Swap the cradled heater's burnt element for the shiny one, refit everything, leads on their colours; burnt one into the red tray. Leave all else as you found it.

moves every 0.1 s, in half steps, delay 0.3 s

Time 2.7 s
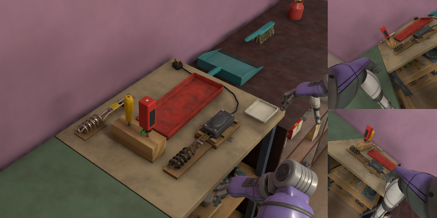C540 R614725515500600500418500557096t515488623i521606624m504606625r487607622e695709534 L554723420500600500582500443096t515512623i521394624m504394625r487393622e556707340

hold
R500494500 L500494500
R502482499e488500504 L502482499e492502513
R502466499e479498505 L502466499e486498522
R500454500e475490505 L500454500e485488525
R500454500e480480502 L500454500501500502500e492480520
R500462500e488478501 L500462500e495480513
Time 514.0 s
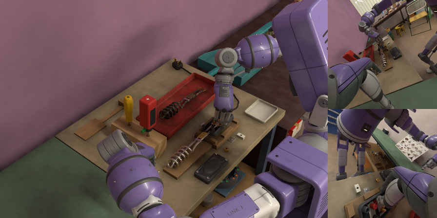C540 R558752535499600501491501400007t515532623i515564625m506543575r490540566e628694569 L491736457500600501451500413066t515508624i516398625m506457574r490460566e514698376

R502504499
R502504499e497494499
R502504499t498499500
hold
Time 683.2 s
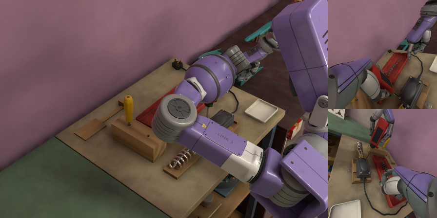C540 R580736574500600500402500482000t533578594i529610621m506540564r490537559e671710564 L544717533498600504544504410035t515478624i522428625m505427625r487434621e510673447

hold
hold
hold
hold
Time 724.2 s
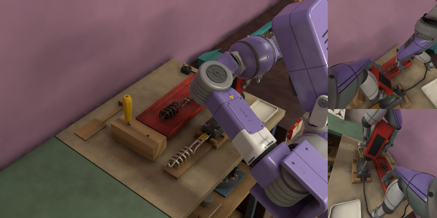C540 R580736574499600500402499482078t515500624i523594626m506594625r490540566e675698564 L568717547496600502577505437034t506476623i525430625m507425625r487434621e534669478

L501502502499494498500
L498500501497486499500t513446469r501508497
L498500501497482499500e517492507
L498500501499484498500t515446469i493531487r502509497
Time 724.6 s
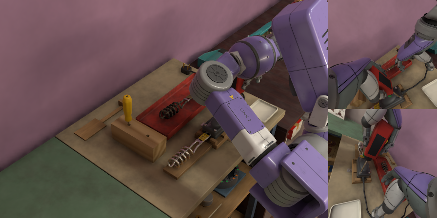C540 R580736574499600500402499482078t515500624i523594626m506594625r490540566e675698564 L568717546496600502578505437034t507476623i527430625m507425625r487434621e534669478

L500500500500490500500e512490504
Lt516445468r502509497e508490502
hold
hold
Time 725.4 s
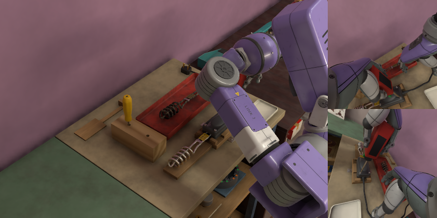C540 R580736574499600500402499482078t515500624i523594626m506594625r490540566e675698564 L568717547495600501585504448034t508477623i530431625m507425625r488434621e538667480

L499498498500500500500r501501500
L499496498500488500500r501498501
L500496500500494500500r501497501
L500496500500504500500
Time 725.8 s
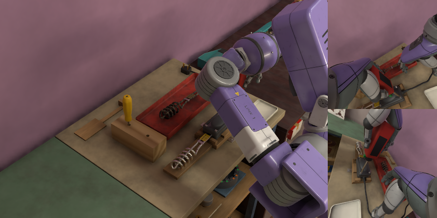C540 R580736574500600500402499482078t515500624i523594626m506594625r490540566e675698564 L568717547496600500585504447035t513477624i522428625m505426625r487437620e538667480

L499494498
L500492500498496501500
L500490500
L502490499500496500500
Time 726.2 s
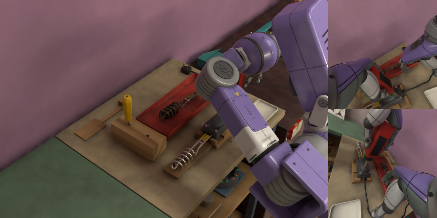C540 R580736574500600500402499482078t515500624i523594626m506594625r490540566e675698564 L568717547496600501585504448035t512477624i522428625m505426625r487436621e538667480

hold
hold
Lt515444466r501499500
hold
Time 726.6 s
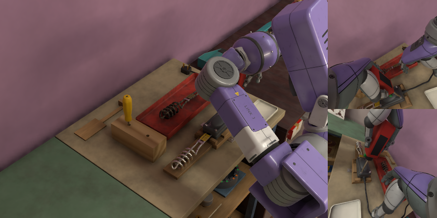C540 R580736574500600500402499482078t515500624i523594626m506594625r490540566e675698564 L568716547496600501586504449035t512477624i522428625m505426625r487436621e538667480

hold
L500498500500504500500
L500500500500508500500
L499504498498510501500
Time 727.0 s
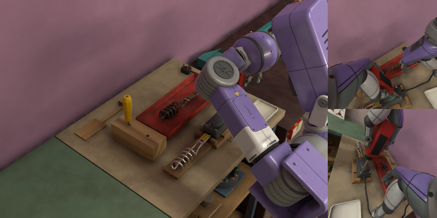C540 R580736574500600500402499482078t515500624i523594626m506594625r490540566e675698564 L568716547496600501586504449035t513477624i522428625m505426625r487436621e538667480

L499506498498512501500
L499504498500508500500
L499500498
L500500500500500500500
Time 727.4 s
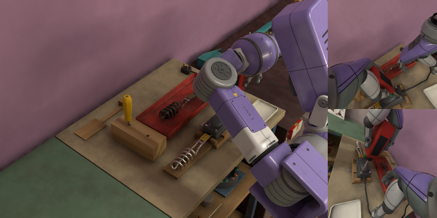C540 R580736574499600500402499482078t515500624i523594626m506594625r490540566e675698564 L568717547496600501582504443035t516477624i522428625m505427625r487437621e537667479

hold
hold
L500500500500506500500
L499500498500512500500
L501500497500514500500t509444466r501495501
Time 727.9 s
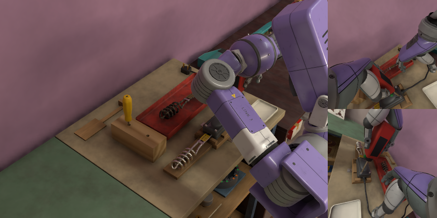C540 R580736574499600500402499482078t515500624i523594626m506594625r490540566e675698564 L568717547496600501580503440035t517477624i522428625m505427625r487438620e535668478

L502500499501516502500
L500500500501516502500
L500500500500512500500t506444467i499537485m500519493
L500500500500508500500
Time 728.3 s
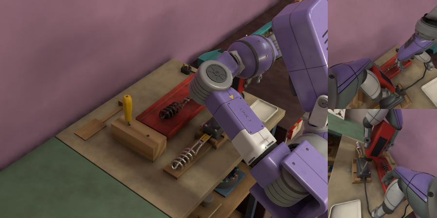C540 R580736574499600500402499482078t515500624i523594626m506594625r490540566e675698564 L568717546497600501575503434035t519477624i521427625m505428625r487439620e533668477

hold
hold
L500500500500502500500t505445467
L500498500500506500500
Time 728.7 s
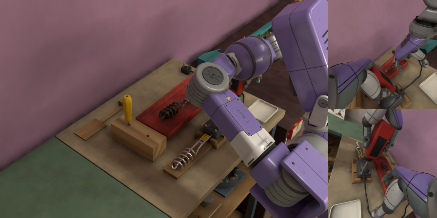C540 R580736574499600500402499482078t515500624i523594626m506594625r490540566e675698564 L568717546497600502569504428035t519477624i521427625m505428625r488439620e531669476

L500498500500500500500
L500498500500492500500e508490502
L500496500500498500500t505445468i499536485
L500496500500506500500
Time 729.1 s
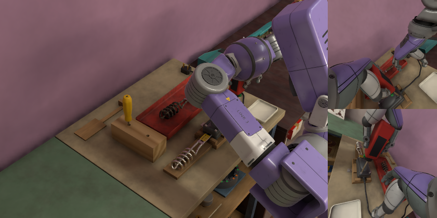C540 R580736574499600500402499482078t515500624i523594626m506594625r490540566e675698564 L568717546497600502567503426035t518477624i521427625m505427625r487439620e531669475

L499496498500504500500
L499494498498498501500
L500494500
L500494500501500502500
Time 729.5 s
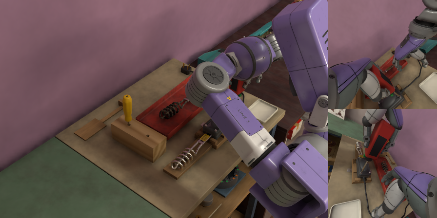C540 R580736574499600500402499482078t515500624i523594626m506594625r490540566e675698564 L568717547497600502568503426035t517477624i521427625m505427625r487438620e531668475

L500496500501502502500t505445468
hold
hold
L500494500
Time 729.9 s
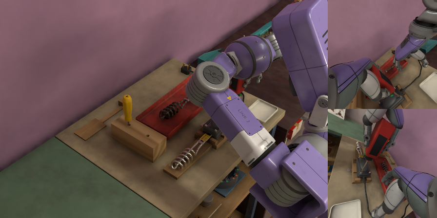C540 R580736574499600500402499482078t515500624i523594626m506594625r490540566e675698564 L568716546496600501568503427035t517477624i521427625m505427625r487438620e531668475

L500490500m500521492r501499500
L500488500
L500486500
L498480501500504500500
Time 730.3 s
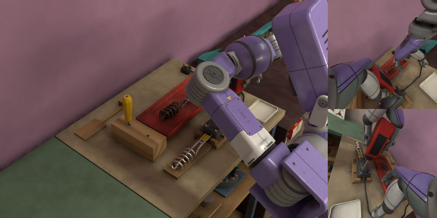C540 R580736574499600500402499482078t515500624i523594626m506594625r490540566e675698564 L568716546496600501568504426035t514477624i521427625m505426625r487437620e531667475

L493474505500510500500
L485480513500520500500
L479492519500528500500
L476498521500530500500
